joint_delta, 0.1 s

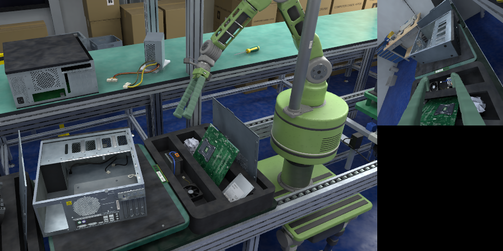R joints -66 26 115 79 37 97, 155 647 1072, -36 62 -70, 90 5 -43, 78. Torso joints 23. Camera -1045 1199 1846, 76 -37 -53, -44 -90 0

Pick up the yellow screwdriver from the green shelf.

R554453549472544465482
